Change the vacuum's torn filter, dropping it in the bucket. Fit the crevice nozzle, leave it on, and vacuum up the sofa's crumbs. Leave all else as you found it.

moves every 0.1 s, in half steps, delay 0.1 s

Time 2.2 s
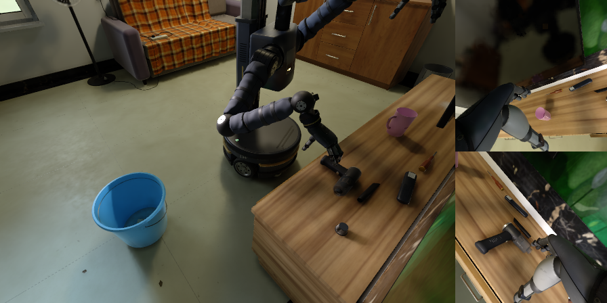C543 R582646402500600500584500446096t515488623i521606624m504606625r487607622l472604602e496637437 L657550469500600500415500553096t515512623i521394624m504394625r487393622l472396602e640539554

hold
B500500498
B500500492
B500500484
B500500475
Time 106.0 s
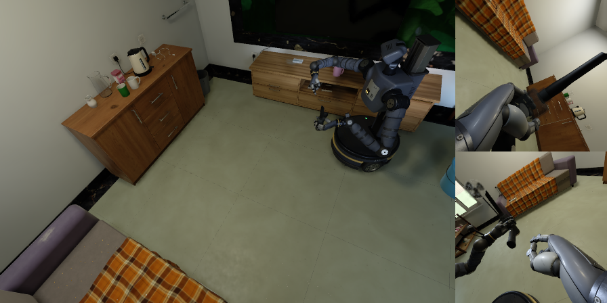C551 R647809631556549434419517444000t532578595i529610622m505540564r490537559l478537555e696808728 L626815553421489561562479576015t516473623i521438624m505448624r487442621l473429609e736854504

Lt501478494i500511497 B500500564
B500500557
R502500502 B500500548
L500498502 B500500539
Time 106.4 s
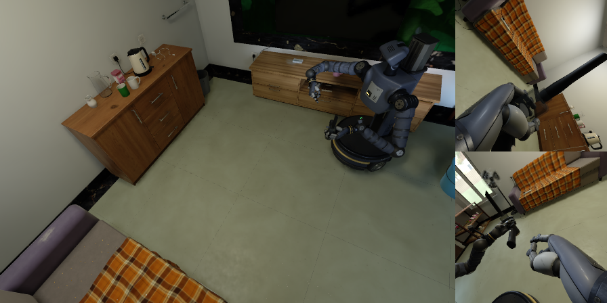C551 R644809610567549445430517430000t532578595i529610622m505540564r490537559l478537555e675808715 L637815530412489546547479586015t515473623i521438624m505448624r487442621l473429609e755854501

B500500530
B500500520
L500498502 B500500509
R499498504 L499498504
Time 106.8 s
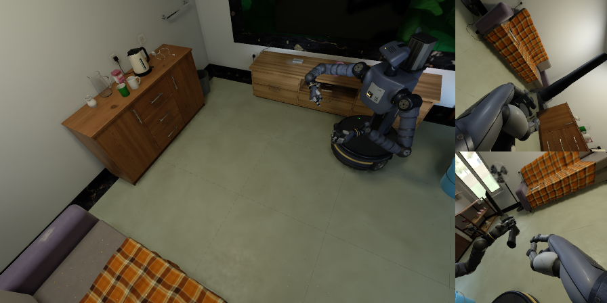C551 R644809603571549449435517426000t532578595i529610622m505540564r490537559l478537555e668808709 L643815522409489540541479589015t515473623i521438624m505448624r487442621l473429609e762854501

hold
hold
hold
L512508487504502484500
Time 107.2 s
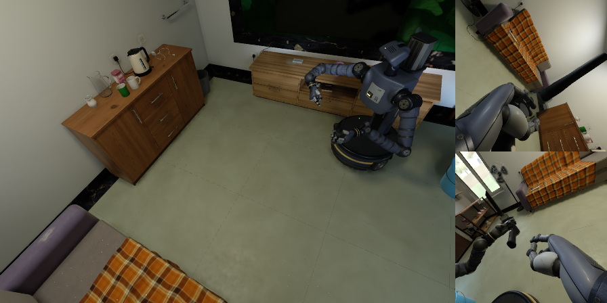C551 R644809603571549449435517426000t532578595i529610622m505540564r490537559l478537555e669808709 L642815522409489540541479589015t515473623i521438624m505448624r487442621l473429609e761854501

L523516477508506471500t503478494m500505497r500505498
L530518474510506467500
L528520473510506467500e520442438
L526520473508506467500e520438440
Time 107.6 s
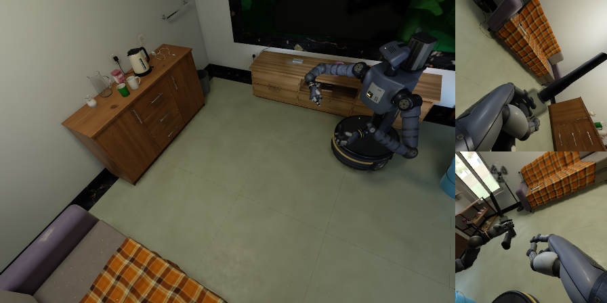C551 R644809603571549449435517426000t532578595i529610622m505540564r490537559l478537555e669808709 L649821516411509544538462584014t515473623i521438624m505448623r487443621l473429609e766844489

L526518473508506467500e519438444
L528520473511508465500e516440454
L526520473511508465500e515444460
L526518473508506467500e513444465
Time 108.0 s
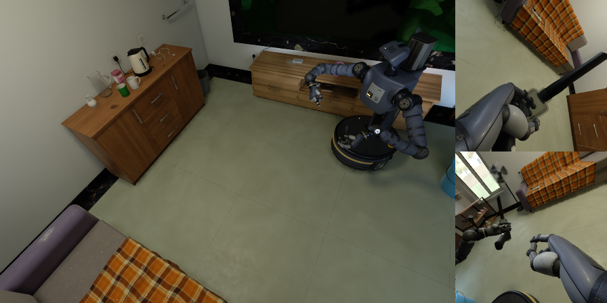C551 R644809603571549449435517426000t532578595i529610622m505540564r490537559l478537555e669808709 L654826511417526549532449580015t515473623i521438624m505448623r487443621l473429609e770831478

L526518473508506467500
L526520473509506465500m500504499r501504499
L526520473511506465500
L524520473511506465500
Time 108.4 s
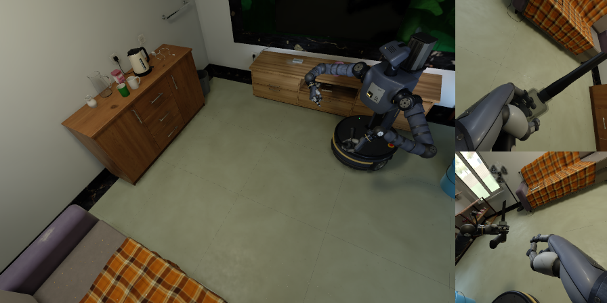C551 R644809603571549449435517426000t532578595i529610622m505540564r490537559l478537555e669808709 L661832505429544556519436574015t516473623i521438624m505448624r487442621l473429609e772821473

L524520473508508467500
L526522473508508467500
L526522473511506465500
L524522473511506465500
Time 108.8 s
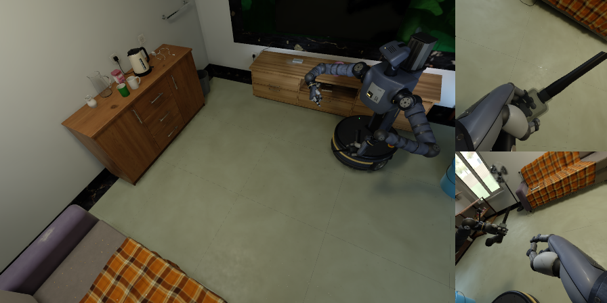C551 R644809603571549449435517426000t532578595i529610622m505540564r490537559l478537555e669808709 L667837499445555563505428569015t516473623i521438624m505448624r487442621l473429609e771816471

L524522473508506467500
L524522473508506467500
L524522473509506465500
L524522473509506465500
